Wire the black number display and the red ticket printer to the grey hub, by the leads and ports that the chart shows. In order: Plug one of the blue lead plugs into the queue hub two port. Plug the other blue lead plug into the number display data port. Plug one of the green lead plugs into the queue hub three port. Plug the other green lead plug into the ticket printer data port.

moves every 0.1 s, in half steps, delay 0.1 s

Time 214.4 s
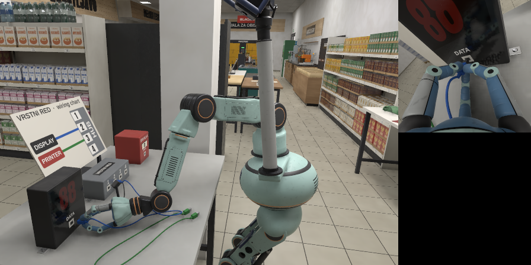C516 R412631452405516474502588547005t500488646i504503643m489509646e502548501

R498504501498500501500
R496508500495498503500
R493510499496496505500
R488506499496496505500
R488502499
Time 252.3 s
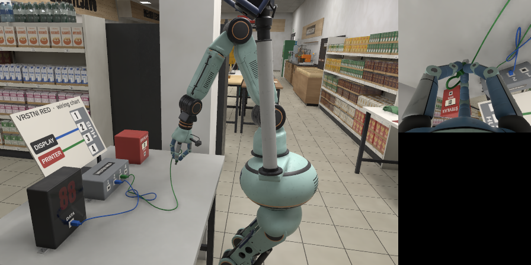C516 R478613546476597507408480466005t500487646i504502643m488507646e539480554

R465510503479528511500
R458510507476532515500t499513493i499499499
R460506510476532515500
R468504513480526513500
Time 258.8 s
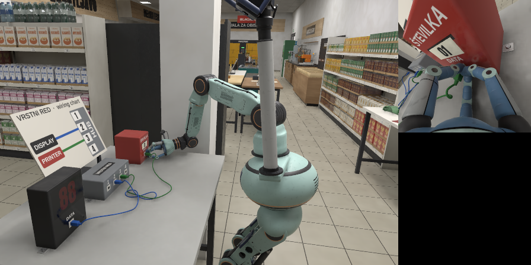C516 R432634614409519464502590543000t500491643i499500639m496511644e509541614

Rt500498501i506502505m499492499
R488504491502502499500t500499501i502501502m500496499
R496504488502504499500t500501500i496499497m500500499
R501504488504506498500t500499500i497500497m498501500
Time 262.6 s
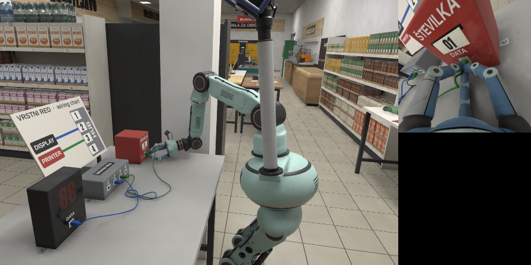C516 R436634612405521475507588546004t500489646i505504645m488507646e509537612

R500500500
R502500499
hold
hold
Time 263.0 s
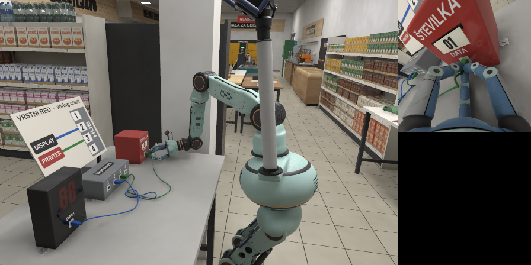C516 R437634612405521476507588547004t500489647i505503645m489508646e509537612

R503498501498500492500t500508495i493496495m511492493
R506496503499500485500t500495499i506503500m499499498
R515494508500500487500t500482500i521511502m485507500
R523488513502502492500t500478501i526515503m479510501
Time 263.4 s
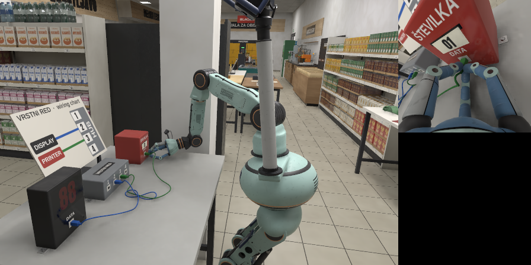C516 R438633613407527476513588546006t500487646i506504644m490508645e510534611

R533478519507502496500t500481501m481510502
R541468521510500497500m490505501
R547450520514502497500m496502500
R550434512516502496500
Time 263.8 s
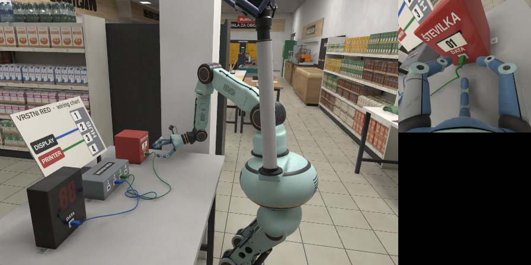C516 R444629616407530478516585550053t500465647i529517647m470517647e515526612

R556422504519502494500
R558422498520502491500
R561428492518502488500
R564436488516502487500
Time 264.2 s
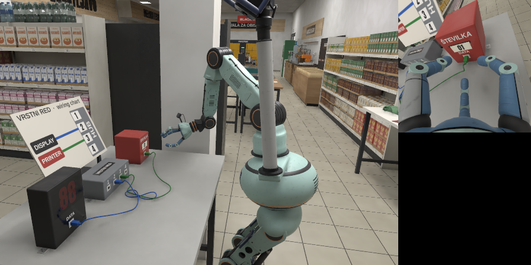C516 R458612618409538486522575562055t500464647i531518647m469518647e526508607

R557452487511502487500
R542466489509500491500
R521482493504500495500
hold
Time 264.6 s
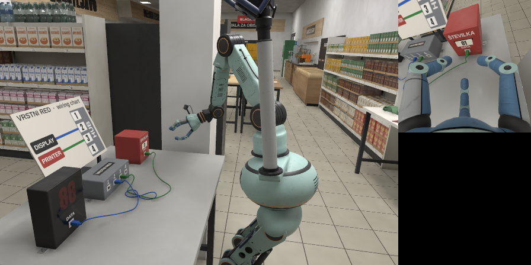C516 R469603615412546491529568568055t500464647i531518647m469518647e537493597

hold
hold
hold
hold
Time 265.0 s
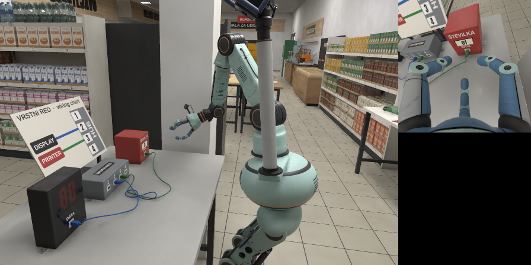C516 R469603615412547491529568567055t500464647i531518647m469518647e538492596

hold
hold
hold
hold
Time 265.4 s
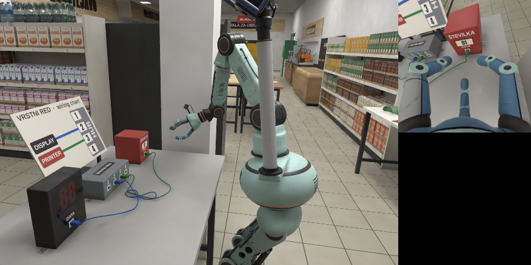C516 R469603615412547491529568567055t500464647i531518647m469518647e538492596

hold
hold
hold
hold
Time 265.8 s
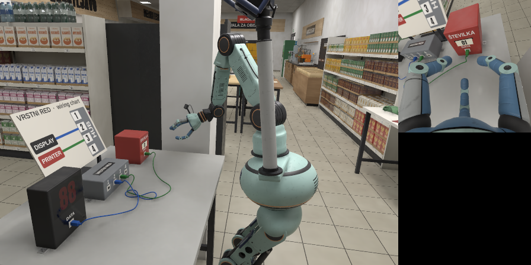C516 R469603615412547491529568567055t500464647i531518647m469518647e538492596

done
